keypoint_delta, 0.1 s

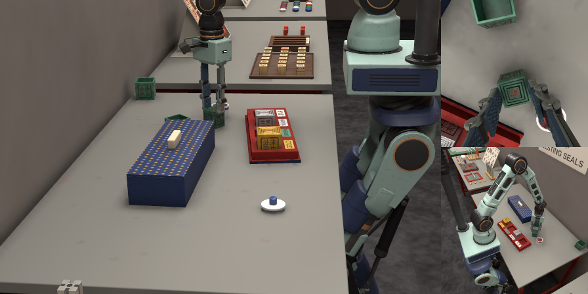R -35 549 1793, -1 100 0, -69 0 72, 42. Base. Camera 614, -1 35 94, 100 3 0

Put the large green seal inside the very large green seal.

R500500500494500507507500493 B500500500
